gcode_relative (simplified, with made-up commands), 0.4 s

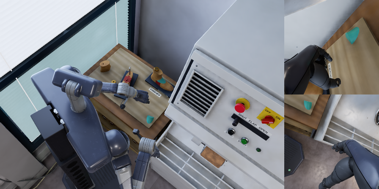R 223 -271 238, -42 0 -91, 91 0 -42, 96, tips 15 -12 123, 21 106 124, 4 106 125, -13 107 122, -28 104 102. L 478 77 91, 37 25 -89, -55 83 1, 35, tips 15 -12 125, 15 -81 125, 6 -44 74, -10 -40 66, -21 -39 60. Base. Camera -112 -570 1666, 33 38 -86, 81 -59 6

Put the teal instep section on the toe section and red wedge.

T1 G91 G1 X0.1 Y-0.4 Z-0.1
T2 G91 G1 X-6.5 Y-82.5 Z-15.1 A-0.2 B0.0 C0.1 S35.5
